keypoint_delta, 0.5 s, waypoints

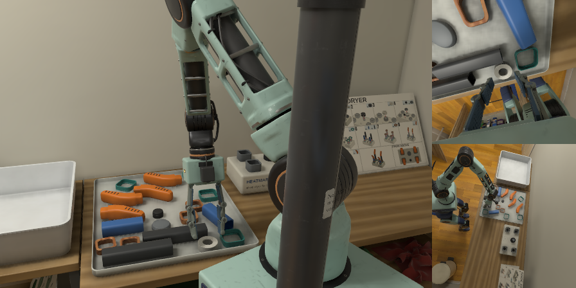R -15 541 825, 8 96 -25, 96 -1 27, 58. Base. Camera 608, 0 35 94, 100 -1 0

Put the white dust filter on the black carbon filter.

R502536501500500501500500501 B500500500
